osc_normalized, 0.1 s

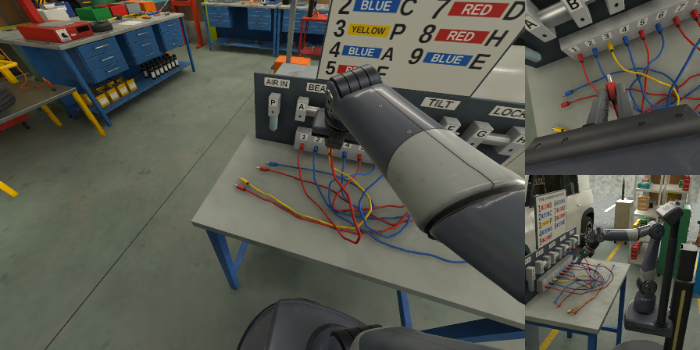R 481 121 209, 56 -4 -82, -7 -100 1, 16. Base. Camera 17 177 531, 66 20 -73, 29 -96 0

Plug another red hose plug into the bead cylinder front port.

[0.136, 0.036, 0.000, 0.003, -0.002, 0.006, 1.00, 0.000, 0.000, 0.000]
